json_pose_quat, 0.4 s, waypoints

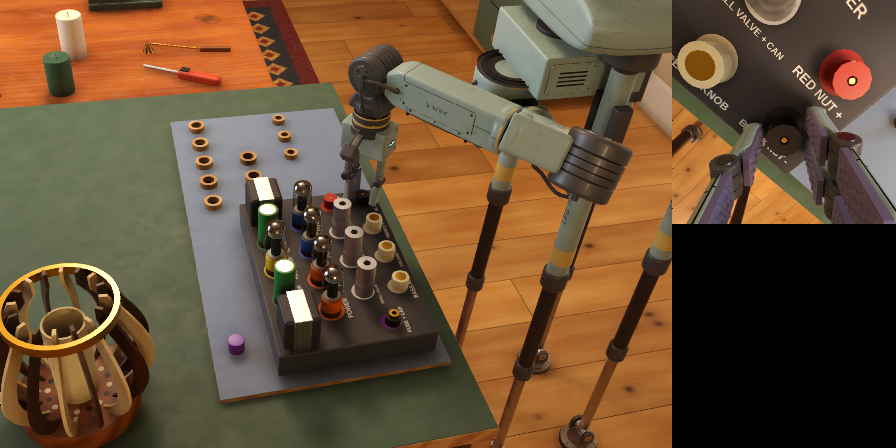R 510 72 84, 0 0 -100, 72 -69 0, 32. Base. Camera 881 1125 952, -22 -73 -65, -97 24 6
{"arm": {"position": [0.510, 0.072, 0.084], "rotation": [0.001, 0.920, 0.391, -0.001], "gripper": 0.032}, "base": [0.000, 0.000, 0.000]}

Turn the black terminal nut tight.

{"arm": {"rotation": [0.001, 0.714, 0.700, -0.001], "gripper": 0.011}}
